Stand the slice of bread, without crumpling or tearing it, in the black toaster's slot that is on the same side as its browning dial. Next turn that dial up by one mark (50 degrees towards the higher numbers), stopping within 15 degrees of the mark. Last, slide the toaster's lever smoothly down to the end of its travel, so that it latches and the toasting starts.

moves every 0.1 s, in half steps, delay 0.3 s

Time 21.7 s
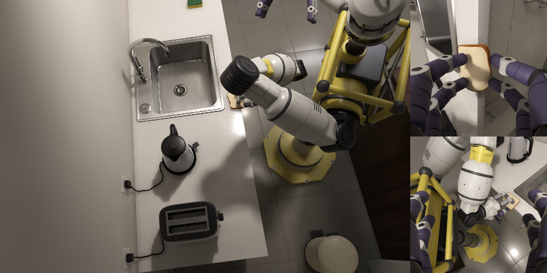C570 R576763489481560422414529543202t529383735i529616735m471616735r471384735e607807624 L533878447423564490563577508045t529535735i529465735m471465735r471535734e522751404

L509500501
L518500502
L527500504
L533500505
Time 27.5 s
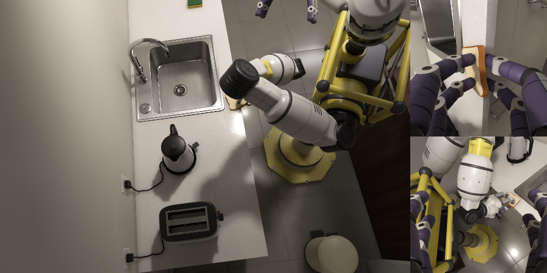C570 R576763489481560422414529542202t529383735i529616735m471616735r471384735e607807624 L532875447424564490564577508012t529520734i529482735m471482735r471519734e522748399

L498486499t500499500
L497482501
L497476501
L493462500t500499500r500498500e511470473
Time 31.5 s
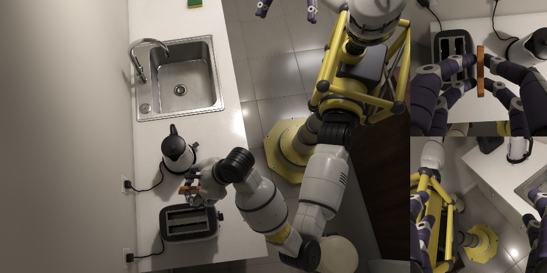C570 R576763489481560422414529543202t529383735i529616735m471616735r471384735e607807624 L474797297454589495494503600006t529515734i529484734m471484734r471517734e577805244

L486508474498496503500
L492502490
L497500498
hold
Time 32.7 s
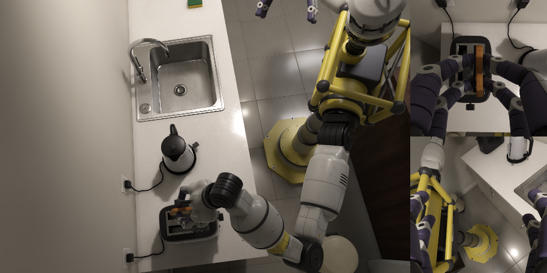C570 R576763489481560422414529542202t529383735i529616735m471616735r471384735e607807624 L468802283453588493487501599006t529515734i529484734m471484734r471517734e579808242

hold
hold
hold
L500508500
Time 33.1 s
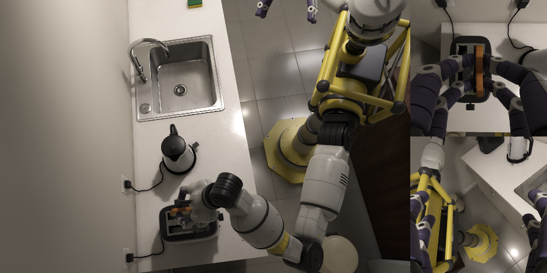C570 R576763489481560422414529542202t529383735i529616735m471616735r471384735e607807624 L468802283453588493487501599006t529515734i529484734m471484734r471517734e579808242

L503518499
L504528498
L502532497
L501532498503500499500
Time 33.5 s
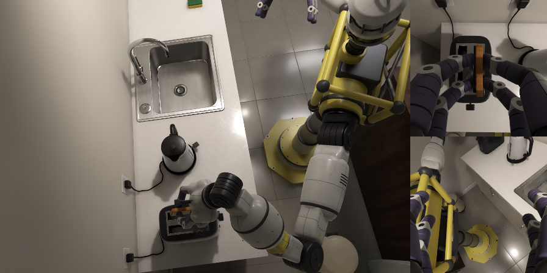C570 R576763489481560422414529543202t529383735i529616735m471616735r471384735e607807624 L468803283453588493487501599005t529515734i529484734m471484734r471517734e580810242

L500530500
L500530500e508522498
L502534501e508524498
L500542500e511526498
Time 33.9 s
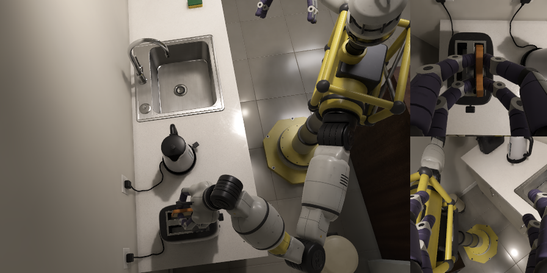C570 R576763489481560422414529543202t529383735i529616735m471616735r471384735e607807624 L468809283453588493487500599005t529515734i529484734m471484734r471517734e582813241

L501546498
L501540498
L501530498
L500518500
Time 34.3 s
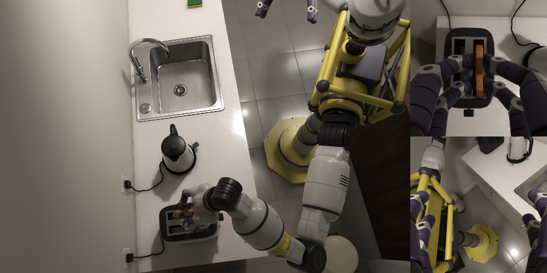C570 R576763489481560422414529542202t529383735i529616735m471616735r471384735e607807624 L468818283454588494487500599005t529515734i529484734m471484734r471517734e585819240

L501512503
L502508501
hold
Lr500501500
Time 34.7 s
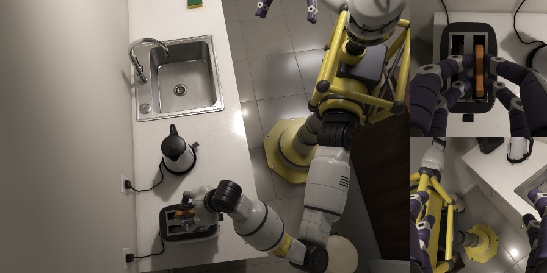C570 R576763489481560422414529543202t529383735i529616735m471616735r471384735e607807624 L468824283453588494487500599005t529515734i529484734m471484734r471517734e588822240

hold
Li500501500
Lt500503500i500497500m500497500r500503500
Lt500508500i500492500m500492500r500508501
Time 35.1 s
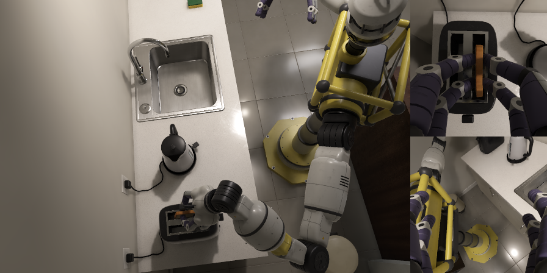C570 R576763489481560422414529543202t529383735i529616735m471616735r471384735e607807624 L469824283454588494487500599005t529515734i529484734m471484734r471516734e588822240

Lt500512500i500489500m500489501r500511501
Li500491500m500489501r500511501
Lm500490501r500510501
Lm500492501r500507501
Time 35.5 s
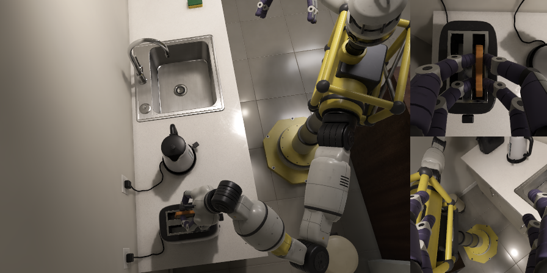C570 R576763489481560422414529543202t529383735i529616735m471616735r471384735e607807624 L469824283454588494487500599012t529519734i529481734m471483734r471518733e588822240

Lm500493501
Lr500504501
Lm500496501r500503501
L498502499
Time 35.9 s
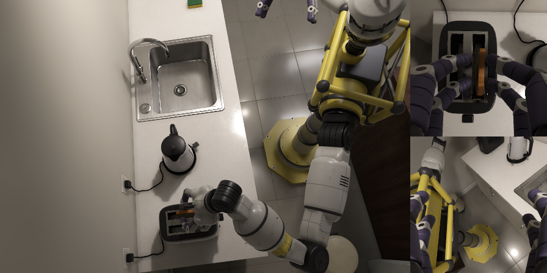C570 R576763489481560422414529543202t529383735i529616735m471616735r471384735e607807624 L469824283454588494487500599029t529528734i529473734m471473734r471528734e588822240

L503494499m500498501
L507482500m500499501r500501501
L517464504m500502500r500498500
L530452506m500504500r500497500
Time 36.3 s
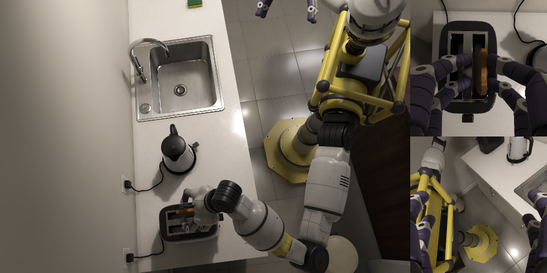C570 R576763489481560422414529543202t529383735i529616735m471616735r471384735e607807624 L469824283454588494487500599030t529528734i529472734m471470734r471530734e588822240

L556466509
L583486513499498502500
L600504513e548532489
L605514513500500500500e565524486
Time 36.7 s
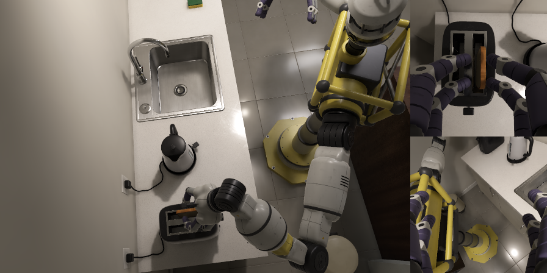C570 R576763489481560422414529542202t529383735i529616735m471616735r471384735e607807624 L472817283453588494487500599030t529528734i529472734m471470735r471530735e587820240

L606520514e576516484
L606524514502502497500e588512485
L597536513506502495500e598508487
L585554510510502492500e613508490
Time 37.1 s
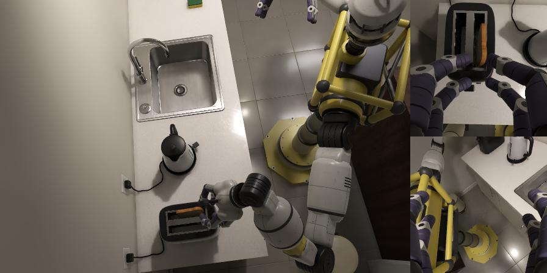C570 R576763489482560422414529542202t529383735i529616735m471616735r471384735e607807624 L492817286451587493486501599030t529528734i529472734m471472735r471528735e597827238

L562576506514502490500
L535592502516502487500
L508596498519502486500e562532508
L495594497517502485500e546526507
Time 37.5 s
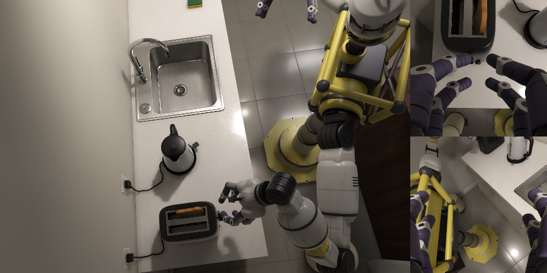C570 R576763489481560422414529542202t529383735i529616735m471616735r471384735e607807624 L515827289451587495487498599030t529528734i529472734m471472735r471528735e625832235

L489586495515502489500e548498504
L482580495511502491500e542482499
L480576494510500492500e529492500
L477574494509500494500e516504501
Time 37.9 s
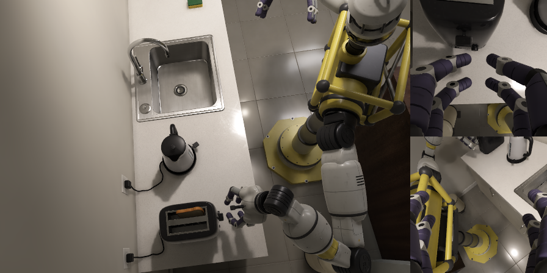C570 R576763489481560422414529543202t529383735i529616735m471616735r471384735e607807624 L517845290459591505487489598030t529528734i529472734m471472735r471528735e634836236

L477562494507500497500e508506503
L479552495504500498500e504502501
L481536496503500499500
L482522498
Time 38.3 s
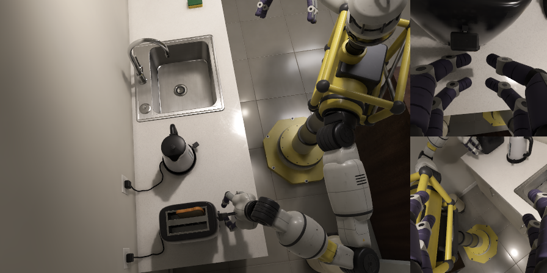C570 R576763489481560422414529543202t529383735i529616735m471616735r471384735e607807624 L513862289466593513487482597030t529528734i529472734m471472735r471528735e640834236

L485512497
L489506498
L494502498
hold
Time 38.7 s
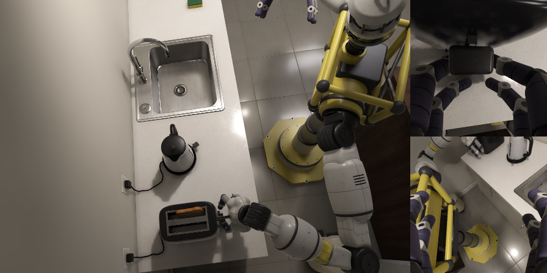C570 R576763489481560422414529543202t529383735i529616735m471616735r471384735e607807624 L509871288468593515487479597030t529528734i529472734m471472735r471528735e639833236

hold
Lt500495501i500504501m500506500r500494500
L497500501t500495500
Lt500495500i500504500m500506499r500494499
Lt500495500i500506500m500505500r500495500
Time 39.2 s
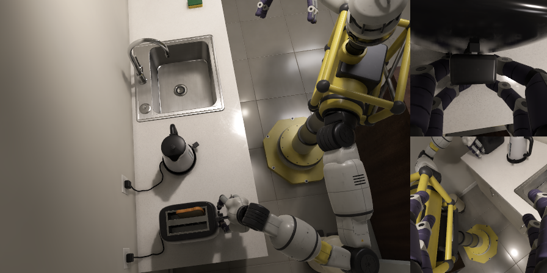C570 R576763489481560422414529542202t529383735i529616735m471616735r471384735e607807624 L508871288467593515486480597028t529527735i529473734m471473735r471527735e639833236

Lt500496499i500507498m500506498r500494498
Lt500489495i500517493m500515494r500485494
Lt500483492i500526488m500523489r500477489
Lt500485493i500522490m500517492r500483492
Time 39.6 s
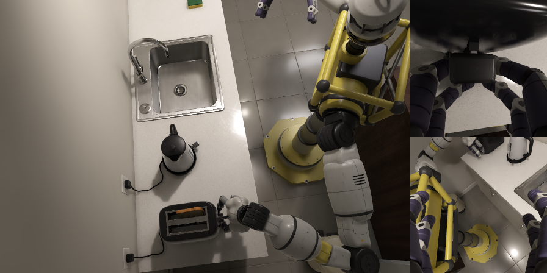C570 R576763489481560422414529543202t529383735i529616735m471616735r471384735e607807624 L508871288467593515486480597020t529522735i529477735m471481734r471520734e639833236

Lt500485494i500522491m500512495r500488495
Lt500485494m500512495
Li500523491m500513495r500487495
L498500499496500499500
L497500501491500499500
L497500501484500499500i500521492m500511495r500489495
L496500502477500499500e465480495
